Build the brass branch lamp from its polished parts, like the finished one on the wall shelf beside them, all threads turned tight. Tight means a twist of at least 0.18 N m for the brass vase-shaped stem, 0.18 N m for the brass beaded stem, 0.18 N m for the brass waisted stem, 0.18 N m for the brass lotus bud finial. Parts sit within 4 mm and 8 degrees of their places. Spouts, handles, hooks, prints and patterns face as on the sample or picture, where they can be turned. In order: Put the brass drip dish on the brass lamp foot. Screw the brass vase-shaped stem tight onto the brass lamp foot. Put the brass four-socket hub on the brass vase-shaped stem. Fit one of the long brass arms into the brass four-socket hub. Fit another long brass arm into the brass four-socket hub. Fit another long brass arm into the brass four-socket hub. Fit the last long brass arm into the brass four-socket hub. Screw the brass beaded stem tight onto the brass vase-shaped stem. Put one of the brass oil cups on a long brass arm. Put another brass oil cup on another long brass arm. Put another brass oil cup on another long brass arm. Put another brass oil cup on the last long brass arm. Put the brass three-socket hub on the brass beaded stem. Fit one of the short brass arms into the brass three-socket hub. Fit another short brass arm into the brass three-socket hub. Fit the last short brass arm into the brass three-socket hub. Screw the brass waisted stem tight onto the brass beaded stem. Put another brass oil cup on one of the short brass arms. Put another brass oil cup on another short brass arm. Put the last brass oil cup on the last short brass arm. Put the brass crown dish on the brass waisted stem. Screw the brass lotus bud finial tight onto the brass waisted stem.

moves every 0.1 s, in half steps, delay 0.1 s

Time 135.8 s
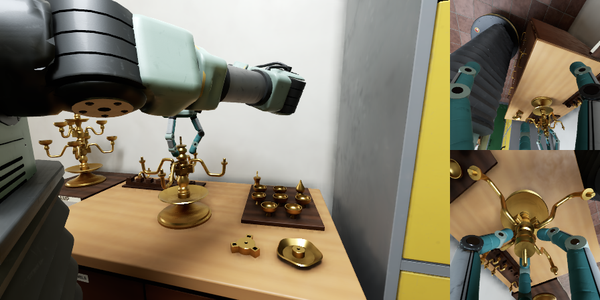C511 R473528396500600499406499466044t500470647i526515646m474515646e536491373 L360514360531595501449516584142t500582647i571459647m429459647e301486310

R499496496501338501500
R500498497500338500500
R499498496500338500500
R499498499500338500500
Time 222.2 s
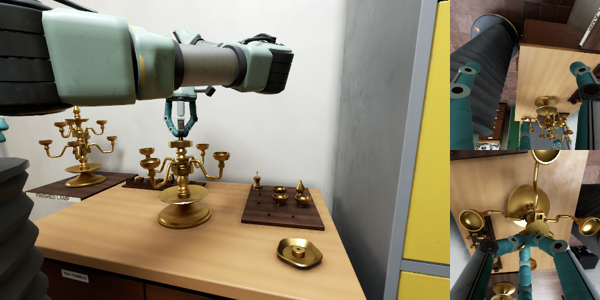C511 R473516402496600496425494434004t500490646i507504645m490506646e525480361 L355514378530595495467515593142t500582647i571459647m429459647e287486341

Rt500498500i502501500m498501500
Rt500497500i503502500m498501500
R499496499t500496500i504502500m497502500
R499490499t500495500i505503501m496502500
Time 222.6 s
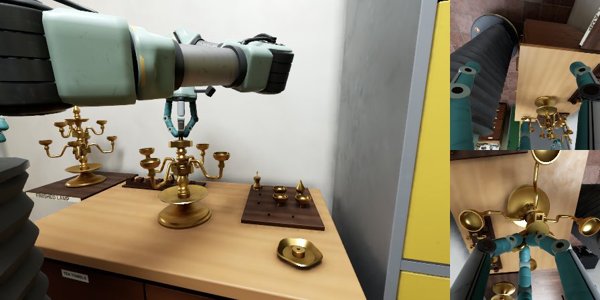C511 R473516402496600496425494434010t500487647i509505645m487507646e525481361 L355514378530595495467515593142t500582647i571459647m429459647e287486341

R497474500i505503501m497502500
R494456503500502500500t500496500i505503501
R486440521501506499500i504502501
R476436541501512499500
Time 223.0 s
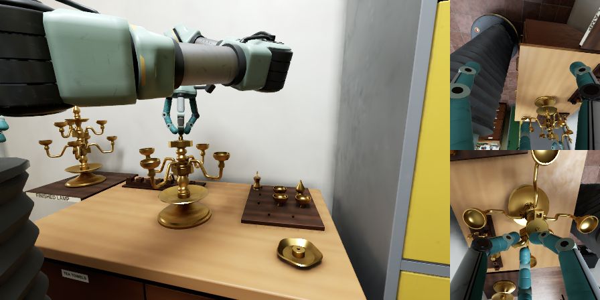C511 R472513403495600496425494434020t500482647i515508646m484509646e525479362 L355514378530595495467515593142t500582647i571459647m429459647e287486341

R462454573500522497500
R449486598499528499500e425474572
R443530612500532497500
R442572614500532497500
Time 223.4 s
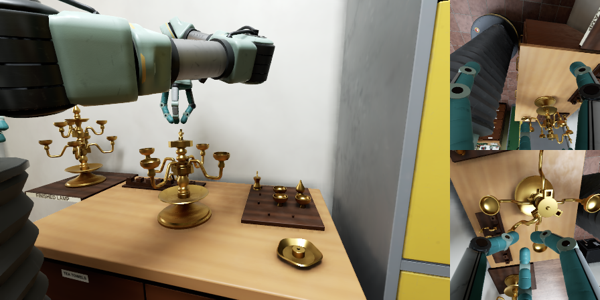C511 R467507414496600496419494442022t500481647i516509647m483509646e518474369 L355514378530595495467515593142t500582647i571459647m429459647e287486341

R445604608501532499500
R449626601501530499500
R451636597501528499500
R452642593501528499500
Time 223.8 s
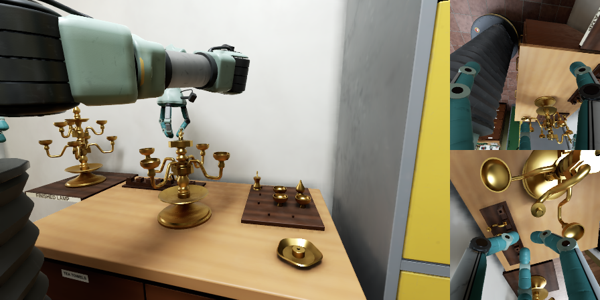C511 R459522431496600496410495456022t500480647i516509647m483509646e507479379 L355514378530595495467516593142t500582647i571459647m429459647e287486341

R453642590501526499500
R456638585501526499500
R462620571501522499500
R469600555501518499500
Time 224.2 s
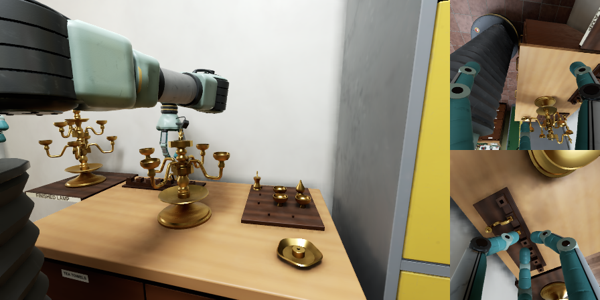C511 R452543445496600496405495469022t500480647i516509647m483509646e495490387 L355514378530595495467515593142t500582647i571459647m429459647e287486341

R480568535
R489540518503506500500
R494518505
hold
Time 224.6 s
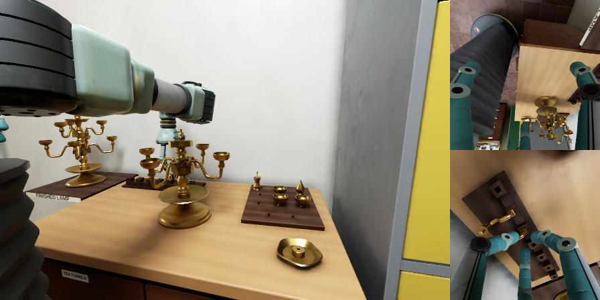C511 R449554451497600496403496475022t500480647i516509647m483509646e486497391 L355514378530595495467515593142t500582647i571459647m429459647e287486341

hold
hold
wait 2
Re493484504
Re493470507
